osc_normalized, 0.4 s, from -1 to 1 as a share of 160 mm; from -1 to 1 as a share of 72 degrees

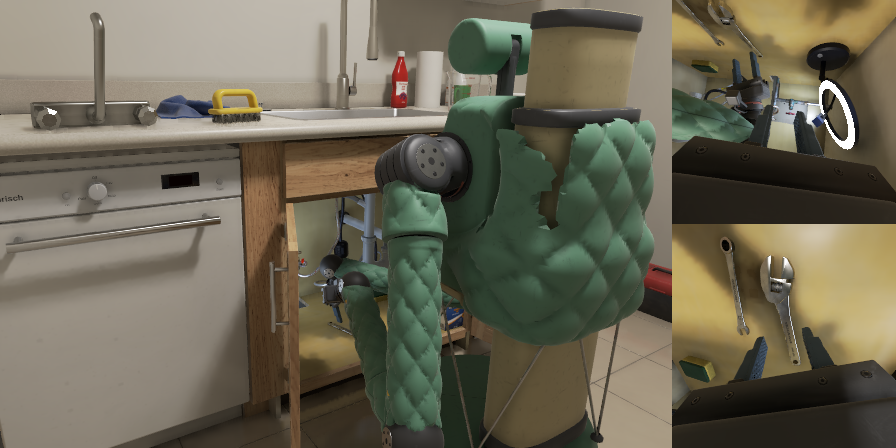R 651 37 80, 1 -28 -96, -24 93 -27, 50. L 495 188 240, 83 -14 -55, 22 97 7, 30. Base. Camera -735 932 906, 82 -50 -28, -52 -85 1

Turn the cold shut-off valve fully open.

[-0.003, 0.003, 0.048, 0.106, 0.030, -0.020, 0.10, 0.000, 0.000, 0.000, 0.000, 0.000, 0.000, 0.46, 0.000, 0.000, 0.000]
